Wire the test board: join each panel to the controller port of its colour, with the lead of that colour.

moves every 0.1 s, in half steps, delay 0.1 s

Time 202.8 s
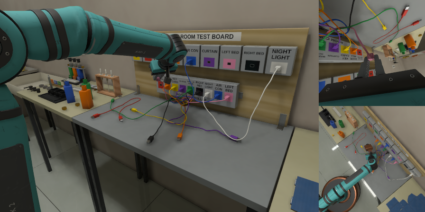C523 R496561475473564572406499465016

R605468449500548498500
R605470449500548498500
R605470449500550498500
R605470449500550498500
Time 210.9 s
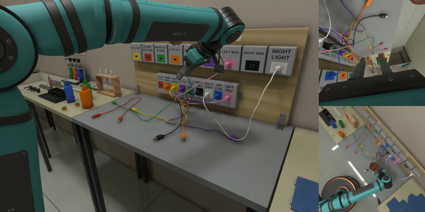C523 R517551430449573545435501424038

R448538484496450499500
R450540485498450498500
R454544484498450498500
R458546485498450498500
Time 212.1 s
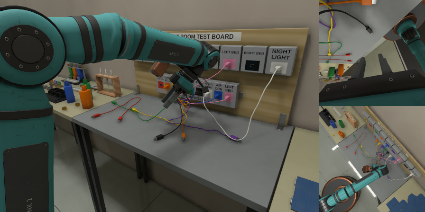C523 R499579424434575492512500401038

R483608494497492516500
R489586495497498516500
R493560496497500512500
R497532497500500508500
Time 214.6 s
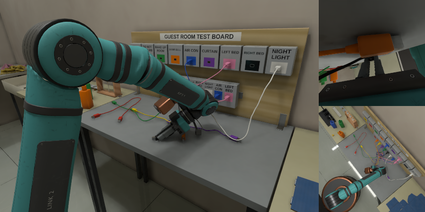C523 R493610422418556488514500401014

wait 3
R500476500498504498500
R500454500497508497500
R502432500489518495500
R504426499482528496500
R506426499478536499500
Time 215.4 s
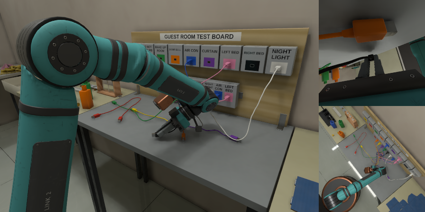C523 R493605422418557490510497401014

R508428502475540501500
R508430500475540503500
R512430501475540503500
R515432499474542505500
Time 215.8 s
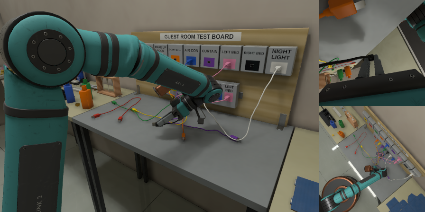C523 R494594422418557499490484402014

R517432498474542507500
R521434496474542509500
R525436497476542509500
R529438496477540511500
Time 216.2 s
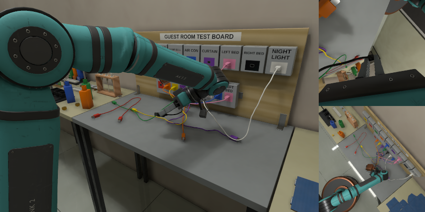C523 R497583422417555511468469410014

R534442495477542511500
R540444495479542514500
R544448493478542516500
R549454490480542516500
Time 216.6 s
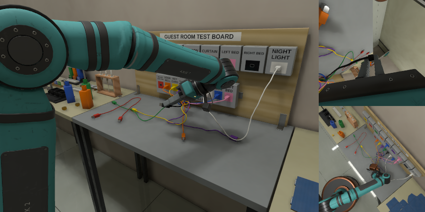C523 R504572422418551524449454427014

R553460491480542518500
R557464490482542518500
R559468491481540520500
R560472489483540521500
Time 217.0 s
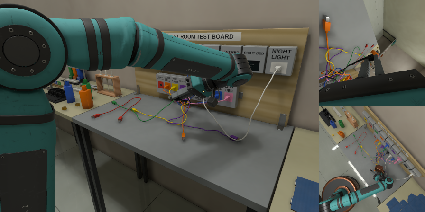C523 R511567421420547536441442444014

R562474489485542521500
R562474489487542522500
R564474489487542522500
R563474491489542524500
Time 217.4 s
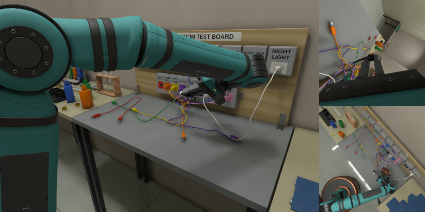C523 R522563419424542550438430464014

R563474491490542525500
R564474489492542525500
R564474489492542525500
R565476492494542525500
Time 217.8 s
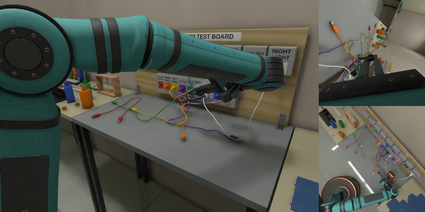C523 R532559418433535565442420483014

R567476494496542526500
R568476499498542526500
R569476503498542526500
R568478509500542527500
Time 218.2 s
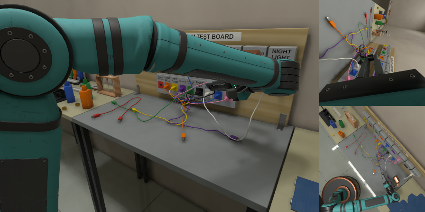C523 R545555417447527580454411499014

R569480513502542527500
R567480519505542526500
R569482523505542526500
R567482529507542526500
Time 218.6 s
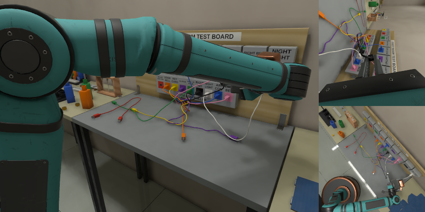C523 R555552419461520590467406507014

R566484533509542524500
R566486537509542524500
R563486539511542523500
R561488540513542523500
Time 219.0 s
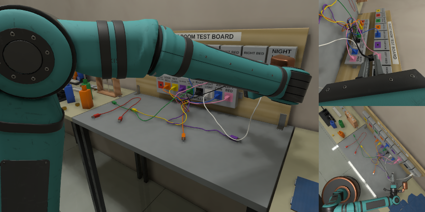C523 R566550424480512597483402509014

R560488544514542521500
R563490549512536519500
R564492555509530514500
R560494560507518508500
